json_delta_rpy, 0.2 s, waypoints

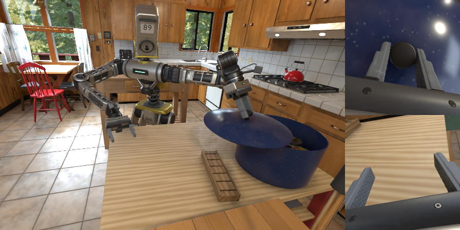R 503 174 72, 55 79 -26, 82 -57 0, 88. L 384 655 252, 21 53 -82, 93 -37 0, 35. Base. Camera 1018 631 482, -84 -36 -41, -42 91 5

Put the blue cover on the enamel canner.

{"right": {"position": {"x": 0.2, "y": -0.5, "z": 0.2}}, "left": {"position": {"x": -39.8, "y": 51.6, "z": 2.0}, "rotation": {"roll": 0.2, "pitch": -0.1, "yaw": 0.2}, "grip": 0.19}}
